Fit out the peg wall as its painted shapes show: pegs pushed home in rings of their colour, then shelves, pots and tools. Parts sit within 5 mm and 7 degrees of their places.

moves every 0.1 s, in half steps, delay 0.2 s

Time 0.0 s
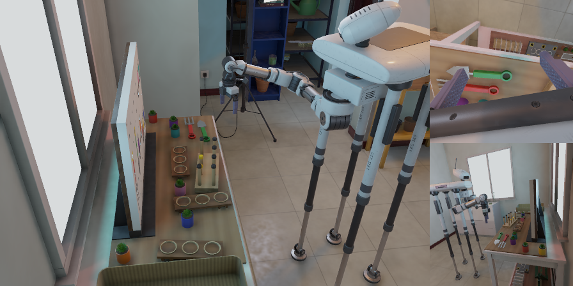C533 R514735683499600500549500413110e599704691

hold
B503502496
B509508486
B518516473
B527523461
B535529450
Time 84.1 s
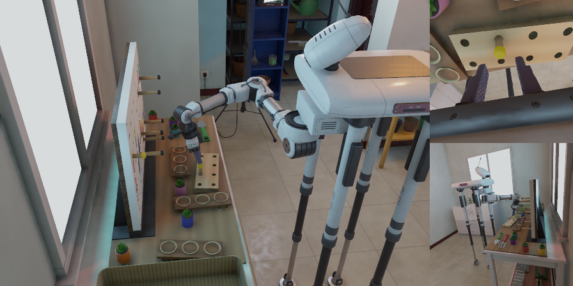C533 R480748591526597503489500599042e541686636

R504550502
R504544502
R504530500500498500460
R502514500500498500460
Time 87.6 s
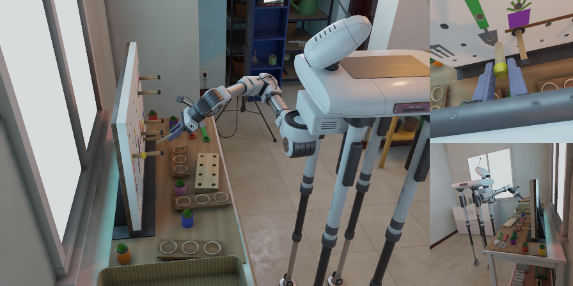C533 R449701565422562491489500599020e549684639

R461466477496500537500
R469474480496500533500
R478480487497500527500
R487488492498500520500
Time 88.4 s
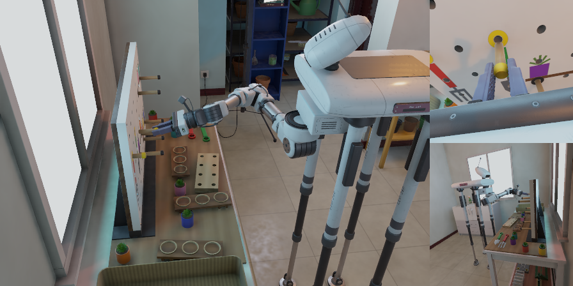C533 R437691558404526489489500599020e541695638

hold
R496498500
R490498499
R490498499
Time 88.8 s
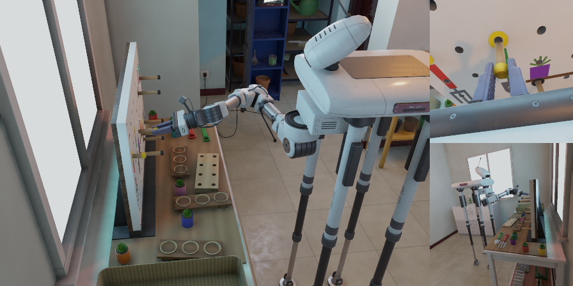C533 R437691558404526489489500599020e541695638

R490498499
R490500499
R492502499
R492502499e496494497
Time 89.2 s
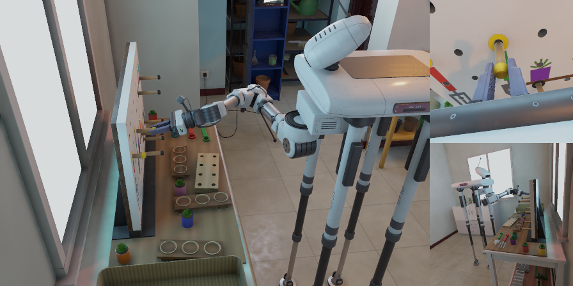C533 R435690558404526489489500599020e540695637

R492502497
R488502497
R482500498
R469500496
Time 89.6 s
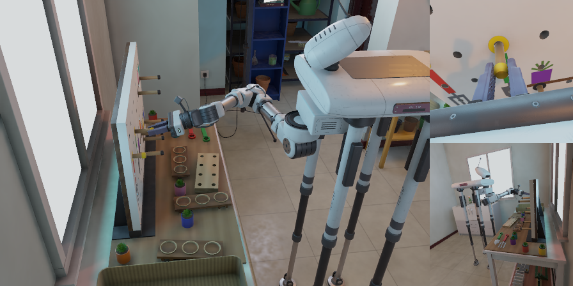C533 R433691557404526489489500599020e538694636

R461502495
R457504495
R461504495
R471502497
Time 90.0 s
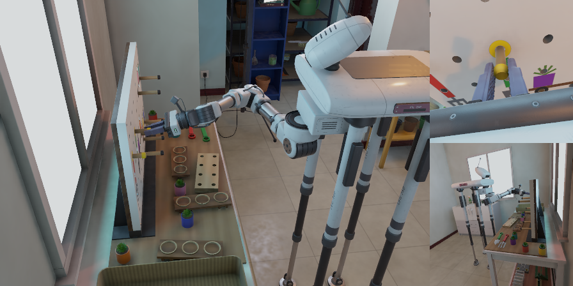C533 R429691556404526489489500599020e534695635

hold
hold
hold
R494502501500500500523e502494502
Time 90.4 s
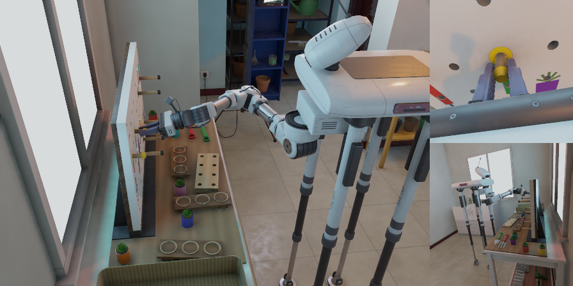C533 R425691556404526489489500599020e533695634

R498500502
hold
hold
hold
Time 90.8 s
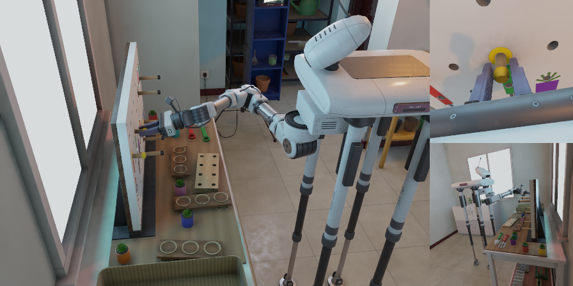C533 R425691556404526490489500599040e533694634

hold
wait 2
R512500503
R529498503500498500500
R550496498502494498500
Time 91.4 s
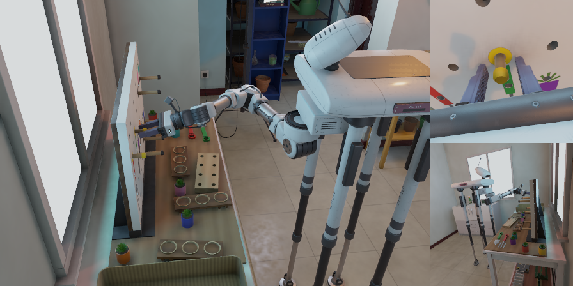C533 R425691556404526489489500599043e534694634

R565496490505488493500e547478519
R569504468508478487500e542462511
R562514444510472483526e525460503
R552524427512470480500e501462494
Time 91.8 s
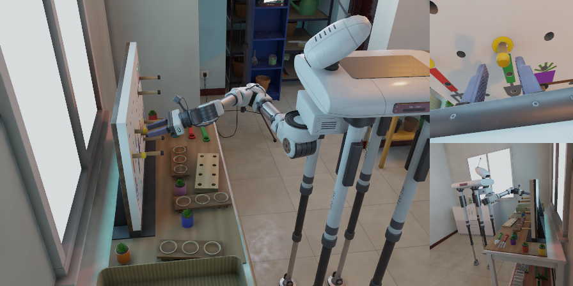C533 R437690555406530484482498598043e542690638

R543532418512468480500e484468488
R538542415510468483500e472478483
R534554413510468483500e461484478
R532564412510470483500
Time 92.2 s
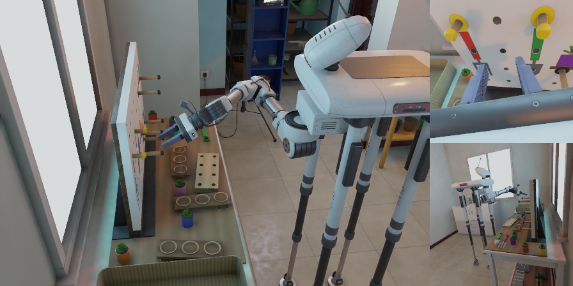C533 R448696539417544466460494591053e540683635

R532570414510472483500
R533576420510474485500
R533578425508476487500
R532582430507478487500e448514466
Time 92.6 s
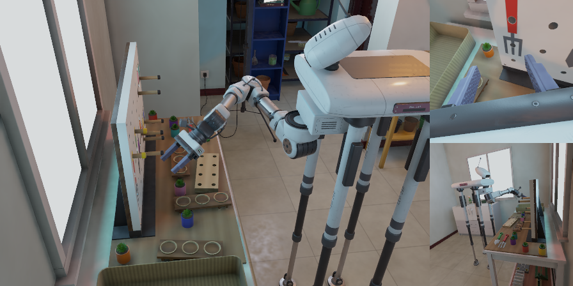C533 R455710520432557454440494580069e528683629

R532584432507480487500
R533586436507482489500
R535588439507482491500
R535588441507482491500
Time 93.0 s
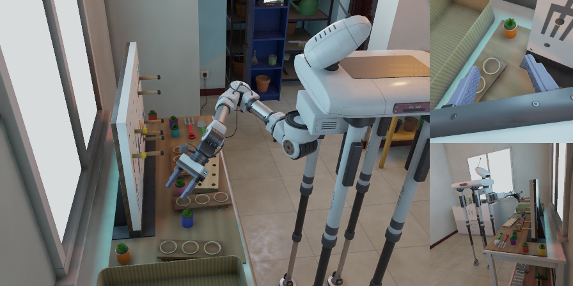C533 R462728504446565447428496569069e516688621

R535586443507484489500
R534580450505486489500e459532457
R529570460505486491500
R521550473503488496500
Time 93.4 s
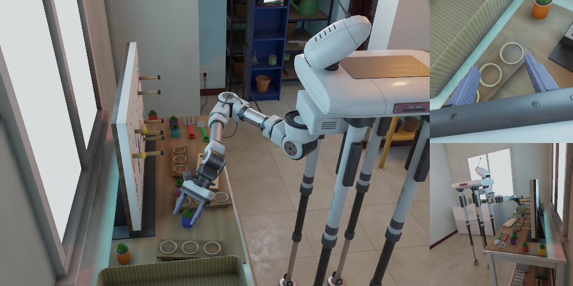C533 R469747491458571444419498559069e506696612

R512532484502494496500
R503514494502498498500
R502504498
hold
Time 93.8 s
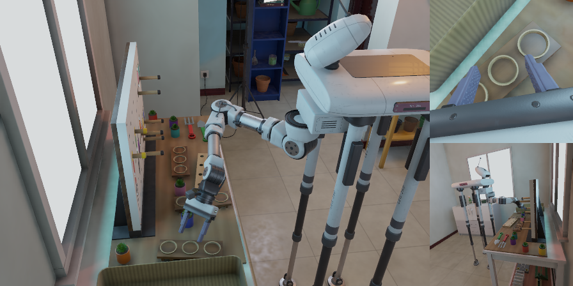C533 R473757486464574443415500553069e503700608

hold
R498508496
R497518494
R497532490
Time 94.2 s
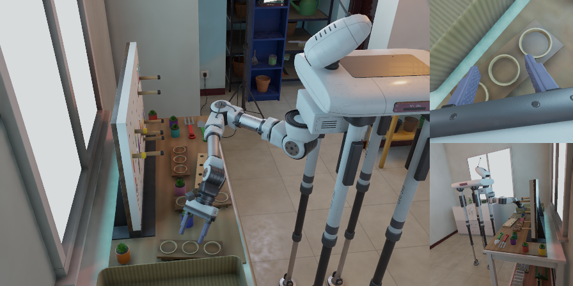C533 R473759486464574443415500553069e502700608

R495542491
R495538493
R500524496500498500460
R502512500500498500460
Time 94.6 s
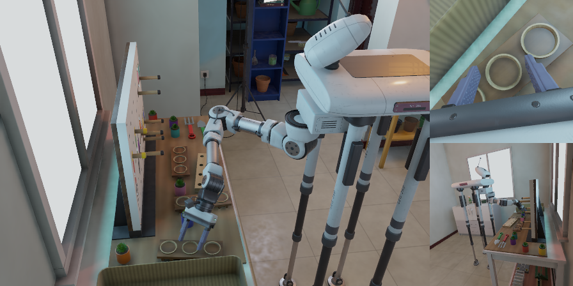C533 R472766484464574443415500553069e501707605

R500504502500500500460
hold
hold
R500500500500500500460
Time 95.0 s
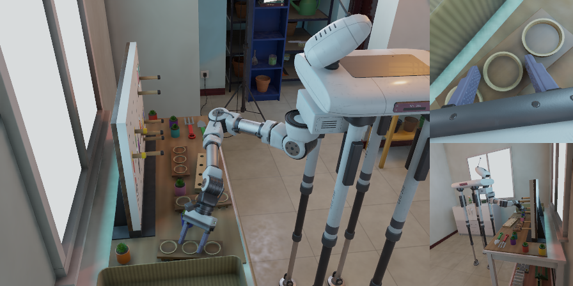C533 R473767484465574443415500553058e501708606

R500500500500500500490
R500500500500500500490
R500500500500500500490
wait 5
R500490500
R498476502500502500500e498478502
R488460522500508500500e508464515
R479446543500514500500
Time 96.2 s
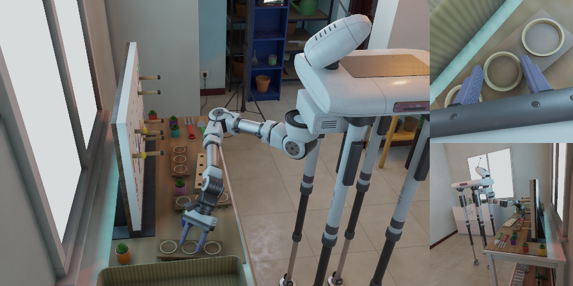C533 R472766484465575443415500553057e501706606

R473432560500522500500
R470430570500528500500
R469428574500530502500
R471428576500530502500
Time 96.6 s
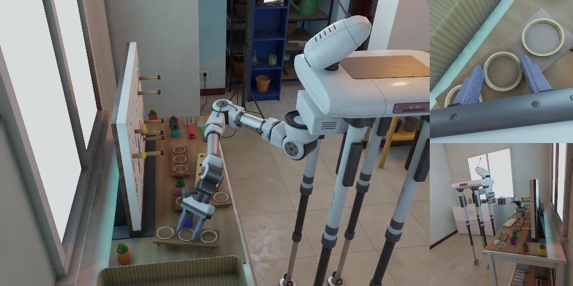C533 R468754494458575449423500563057e508696614

R473428578500530500500e547452537
R473430580500532500500e551448538
R474434582500532500500
R474436584500532500500
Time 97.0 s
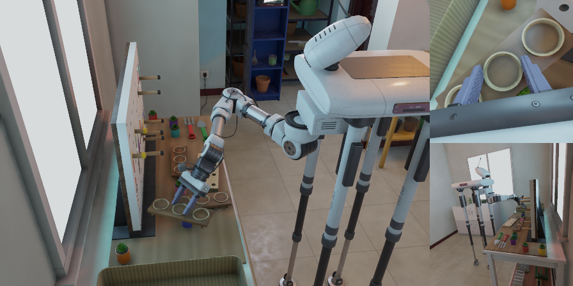C533 R462738511447575460439500579057e518686622

R474438588500534502500
R473442590500534502500
R473446594500534500500
R471452596500536500500
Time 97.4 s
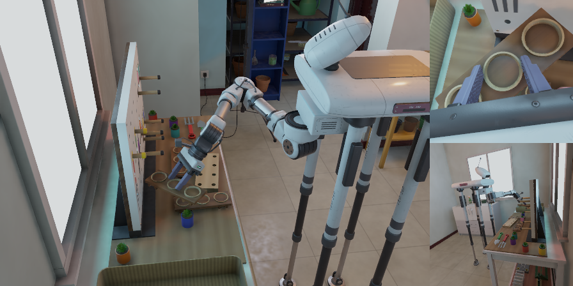C533 R456724530438574474461500592057e529679629

R470460598500536500500
R468468599500536500500e537476510
R464476601500536500500
R460482604502536502500
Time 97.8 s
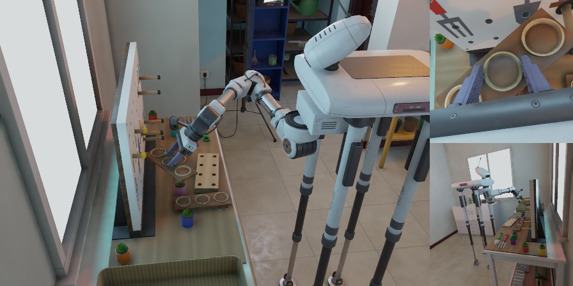C533 R450715551434575491487500599057e539674632

R458492602502536502500
R456500600500534500500
R451506597500532500500
R451510595500532500500
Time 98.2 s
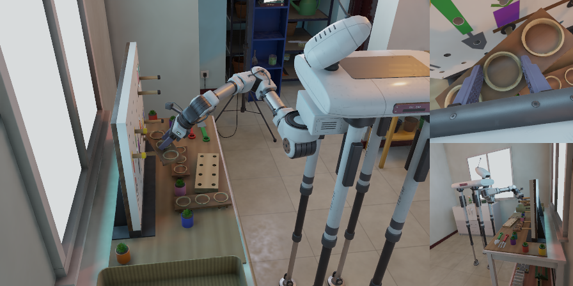C533 R441712573434574509514500599057e542673633

R453514582500528502500
R460516567502524502500
R469514544502514500500
R481508522500506500500
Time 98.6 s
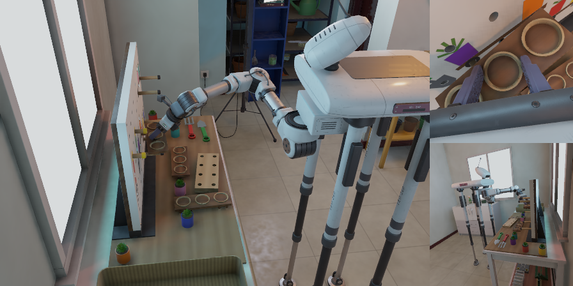C533 R431715593437574524535500594057e539674632

R491504509
hold
hold
hold
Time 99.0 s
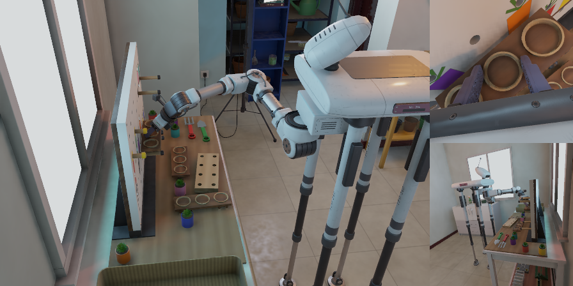C533 R427716598439574527540500592057e538675632

hold
hold
R500498498
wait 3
R498504498
R494512499
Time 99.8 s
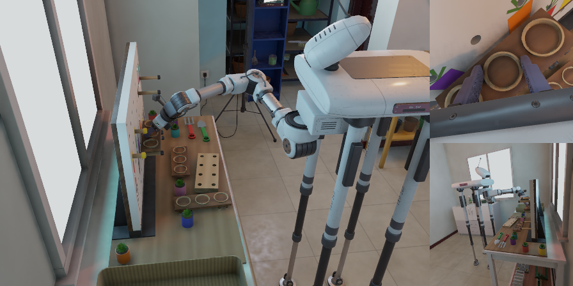C533 R427716598439574527540500592057e538675632

R492522499
R492526499
R496522498
R498514498500500500512
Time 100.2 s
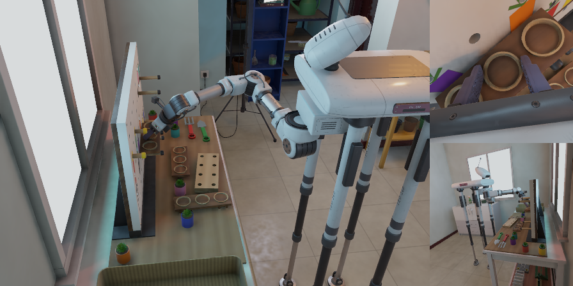C533 R425720597439574527540500592057e536677632

R500508500
hold
hold
hold
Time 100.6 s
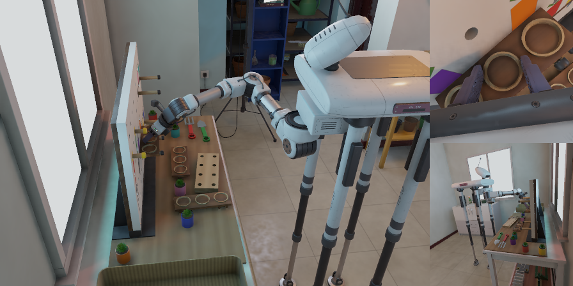C533 R425723597439574527540500592068e536678632

R500502500
hold
hold
hold
R502488500
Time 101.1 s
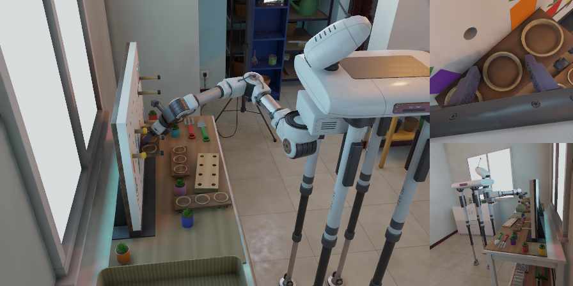C533 R425723597439574527540500592069e536679632

R506472499500498500500
R522456499500494500500
R541450503500486500500
R561476523500476500500
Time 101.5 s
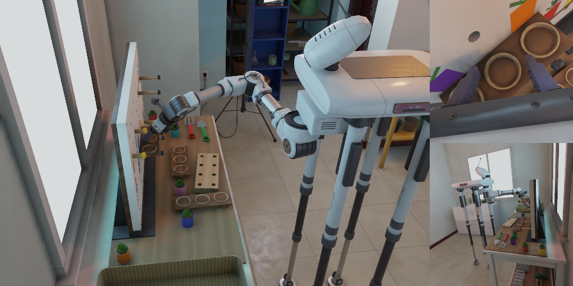C533 R427717597438574526538500593069e538676632

R575514541498468500500
R572550550498468500500
R558570549500472500500
R548586545500476498500e579562523
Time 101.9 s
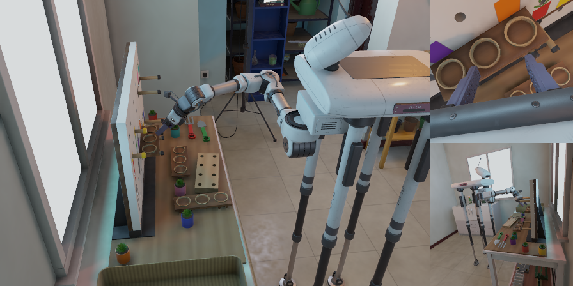C533 R442718605434574512518500598069e559682641

R541592543500478498500e572558515
R537596542500480500500
R531598537500482500500
R524592531500486500500
